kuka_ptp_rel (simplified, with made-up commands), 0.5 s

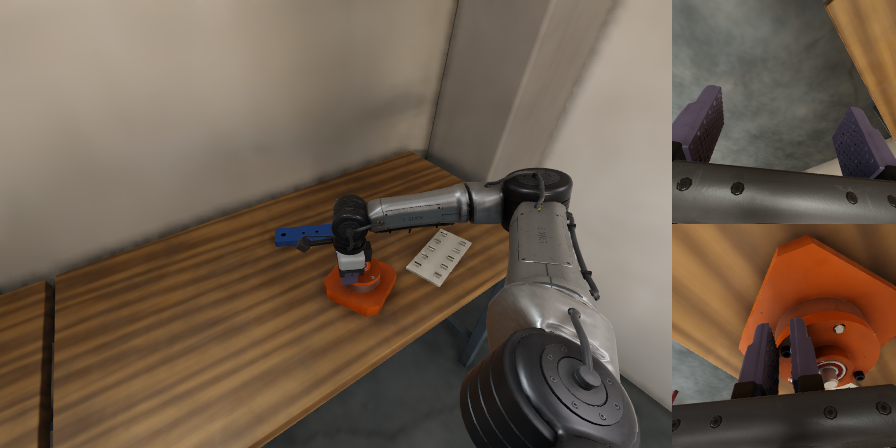R joints 101 106 -115 117 -100 78 -9, 282 -565 945, 0 0 -100, 37 -93 0, 14. L joints 101 27 -86 97 100 -97 71, 517 82 1158, 0 0 -100, 0 -100 0, 94. Torso joints 359. Base. Head -75 40. Camera 182 -82 1518, 20 -74 -65, -97 -26 0

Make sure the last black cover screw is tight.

R: PTP_REL {A1 0.27, A2 0.62, A3 3.02, A4 0.55, A5 1.28, A6 3.03, A7 -1.45}
